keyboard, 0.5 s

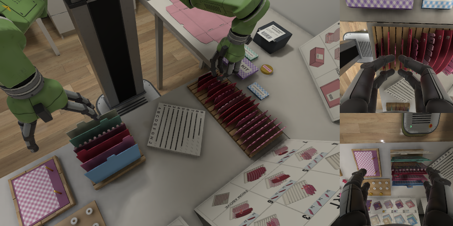R -237 425 215, 0 100 0, 83 0 56, 126, tips 18 -74 147, 18 74 147, -18 74 147, -18 -74 147. L 212 554 510, -8 99 -6, 56 -1 -83, 6, tips 18 11 146, 18 -11 146, -18 -11 147, -18 11 147. Base. Camera 654, 3 86 51, 100 -4 0

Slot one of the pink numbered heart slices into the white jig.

L> a4 f26 w2 k1 x1
